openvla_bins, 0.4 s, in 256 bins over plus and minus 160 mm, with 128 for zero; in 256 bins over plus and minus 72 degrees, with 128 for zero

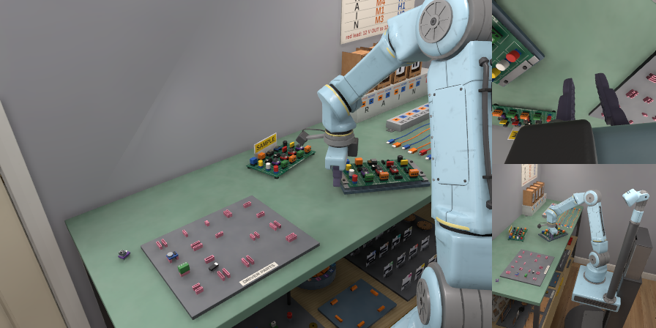R 224 26 940, 10 88 47, -31 47 -83, 27. Base. Camera 577, -8 -88 -47

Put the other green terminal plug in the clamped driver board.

73 147 101 123 82 104 95 128 128 128
